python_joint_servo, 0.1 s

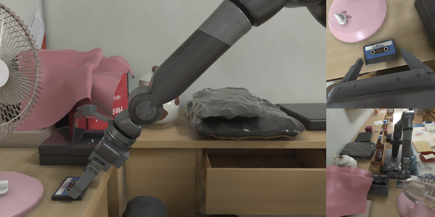R joints -7 52 -4 83 -5 6 10, 858 49 26, 64 0 -77, 0 -100 0, 110. Camera 665 712 329, 2 -98 -21, -100 -2 0
arm.servo_j([-0.117, 0.902, -0.068, 1.447, -0.080, 0.101, 0.168])
arm.gripper.move(0.110)

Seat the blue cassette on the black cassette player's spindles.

arm.servo_j([-0.117, 0.908, -0.068, 1.447, -0.074, 0.095, 0.174])
